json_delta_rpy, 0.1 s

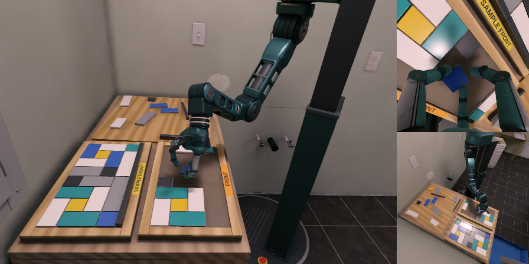R 202 497 77, 26 9 -96, 75 -65 14, 46, tips 0 -34 152, 22 12 150, -30 17 153. Base. Camera -156 1027 565, 45 -75 -49, -84 -54 6

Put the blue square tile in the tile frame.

{"arm": {"position": {"x": -19.8, "y": 11.5, "z": 0.5}, "rotation": {"roll": -0.3, "pitch": 0.0, "yaw": 2.2}, "grip": 0.21}}
